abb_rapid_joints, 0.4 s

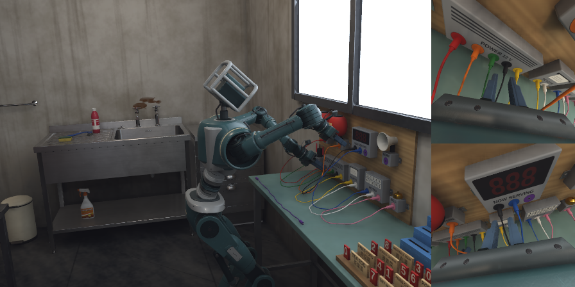R joints 122 29 -112 105 -115 70 -93, 578 -112 283, 76 -7 -65, -9 -100 2, 21. L joints 102 32 -122 108 -152 49 -55, 575 83 107, 77 -22 -60, 3 -92 38, 24. Torso joints 349. Base. Camera -369 -1802 717, 19 96 -22, 98 -20 -4
T_ROB_R: MoveAbsJ [122.2,29.1,-112.1,104.6,-114.8,69.9,-93.5], vmax, fine, tool0;
T_ROB_R: g_MoveTo 20.6;
T_ROB_L: MoveAbsJ [101.8,31.9,-121.9,108.3,-151.8,48.6,-55.4], vmax, fine, tool0;
T_ROB_L: g_MoveTo 23.6;
Set_torso [348.9];
Set_base [0.0,0.0,0.0];

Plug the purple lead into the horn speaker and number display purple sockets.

T_ROB_R: MoveAbsJ [127.0,28.1,-111.3,113.9,-109.0,86.7,-75.8], vmax, fine, tool0;
T_ROB_L: MoveAbsJ [107.6,33.5,-120.4,127.5,-144.7,74.4,-44.8], vmax, fine, tool0;
T_ROB_L: g_MoveTo 20.6;
